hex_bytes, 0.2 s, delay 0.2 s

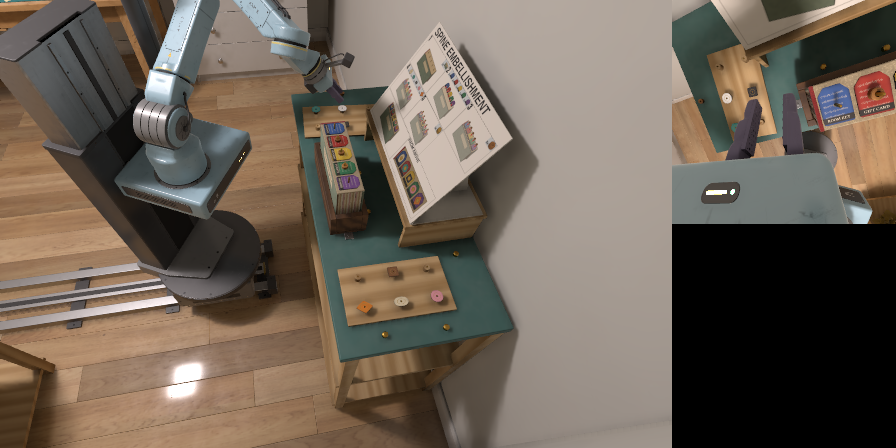R 31 654 848, 62 78 3, 5 0 -100, 26. Base. Camera 1670, 3 83 55, 100 -4 0

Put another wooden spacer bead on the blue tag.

7FB5C386C8327E77D0A2D800800800
